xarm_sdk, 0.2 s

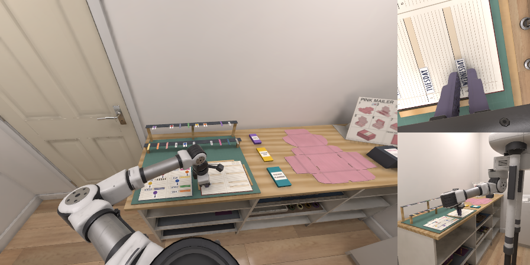R 611 -69 869, 1 -22 -98, -100 -2 0, 12. Base. Camera 256 -6 1485, 78 -5 -63, -7 -100 0
arm.set_servo_cartesian([610.8, -69.3, 869.3, -179.9, -12.5, -88.7])
arm.set_gripper_position(91)
base.move(0.0, 0.0, 0.0)

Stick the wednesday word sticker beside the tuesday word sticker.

arm.set_servo_cartesian([610.7, -69.4, 869.2, -180.0, -12.5, -88.7])
arm.set_gripper_position(125)
base.move(-0.1, -0.2, 0.0)
